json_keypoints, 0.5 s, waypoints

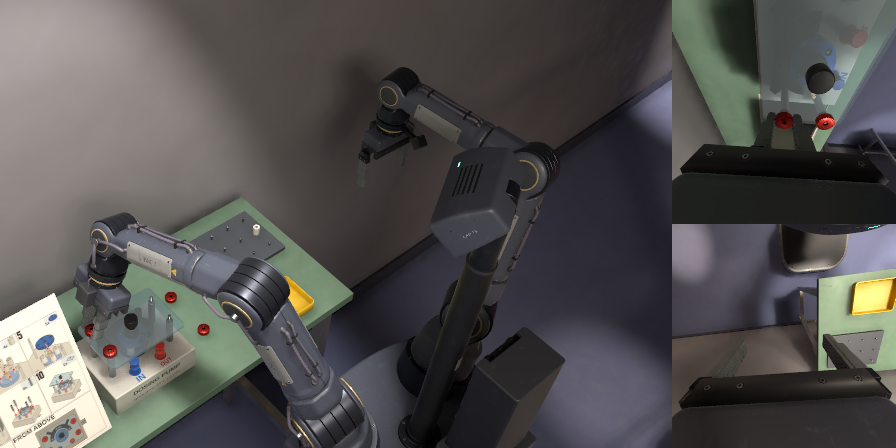R 396 -243 256, 0 0 -100, 0 100 0, 110. L 472 438 148, -1 30 -95, -100 -3 0, 24. Base. Camera -464 889 1479, 46 -54 -71, -67 -73 12
{"right": {"points": [396.5, -242.7, 376.3, 396.2, -307.9, 256.4, 396.4, -177.9, 256.2]}, "left": {"points": [473.4, 402.1, 262.3, 450.0, 437.5, 147.9, 494.4, 438.8, 147.8]}, "base": [0.0, 0.0, 0.000]}

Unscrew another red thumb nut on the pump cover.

{"right": {"points": [396.4, -242.7, 376.3, 396.0, -307.9, 256.4, 396.3, -177.9, 256.3]}, "left": {"points": [510.1, 425.4, 261.3, 471.7, 431.1, 147.3, 479.9, 449.3, 147.2]}, "base": [-0.1, -0.1, -0.001]}
